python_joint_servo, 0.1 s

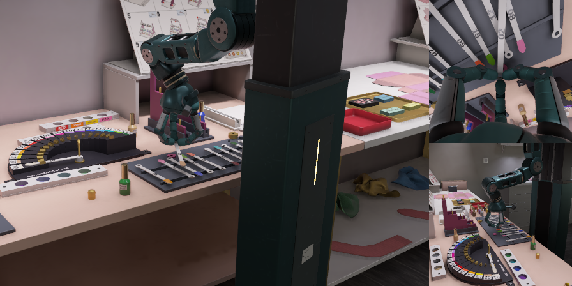R joints 7 -11 90 -17 -109 -30, 249 -42 46, 8 4 -100, 92 38 9, 10, tips 0 -14 136, 12 7 136, -11 7 136. Torso joints 835. Base. Camera -716 1043 564, 58 -75 -33, -78 -62 4
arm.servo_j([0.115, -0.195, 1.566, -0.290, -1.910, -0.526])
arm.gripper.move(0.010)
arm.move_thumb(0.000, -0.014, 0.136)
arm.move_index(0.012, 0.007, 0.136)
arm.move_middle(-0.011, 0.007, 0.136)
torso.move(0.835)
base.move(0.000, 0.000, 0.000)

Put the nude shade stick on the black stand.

arm.servo_j([0.083, -0.186, 1.581, -0.145, -1.948, -0.320])
arm.gripper.move(0.000)
arm.move_thumb(0.000, -0.010, 0.134)
arm.move_index(0.008, 0.005, 0.134)
arm.move_middle(-0.009, 0.005, 0.134)
